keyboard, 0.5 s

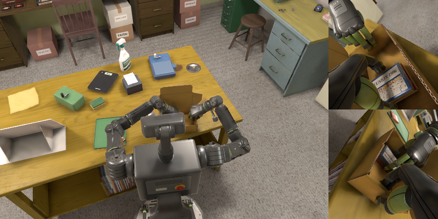R 160 1313 1034, -4 96 27, -99 -1 -11, 5, tips 15 36 124, 23 56 125, 6 56 125, -10 43 56, -22 41 51. L 21 1328 1030, -1 100 8, -100 0 -10, 76, tips 15 -1 124, 24 -92 126, 7 -93 126, -10 -40 64, -22 -39 57. Base. Camera 2125, -2 76 65, 100 3 0

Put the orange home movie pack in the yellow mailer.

R> x5 L> a12 r55 s5 q2 x1 ring 0 0 1 little 1 0 2
